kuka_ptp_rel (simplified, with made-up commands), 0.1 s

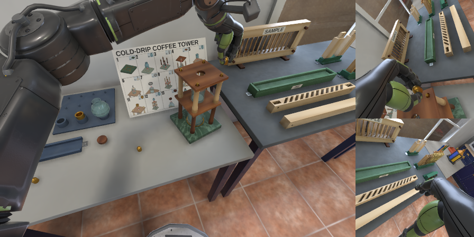R joints 92 63 -54 78 -128 102 -140, 521 -525 1090, -1 0 -100, 76 -65 0, 96, tips 15 -12 123, 21 106 124, 4 106 125, -13 107 122, -28 104 102. L joints 105 2 -86 64 90 -61 18, 565 -137 1048, 5 -5 -100, -68 73 -6, 9, tips 15 -35 123, 23 -60 125, 5 -59 124, -10 -43 56, -22 -42 51. Torso joints 337. Base. Camera 101 -3 1303, 66 2 -75, 2 -100 0

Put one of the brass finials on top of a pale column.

R: PTP_REL {A1 -0.03, A2 0.05, A3 0.01, A4 -0.02, A5 0.03, A6 -0.05, A7 -0.04}
L: PTP_REL {A1 -0.13, A2 -0.13, A3 -0.04, A4 -0.14, A5 -0.11, A6 0.08, A7 -0.03}
L: GRIP(0.0)
L: SET_thumb({thumb_x 0.2, thumb_y 1.9, thumb_z 1.0})
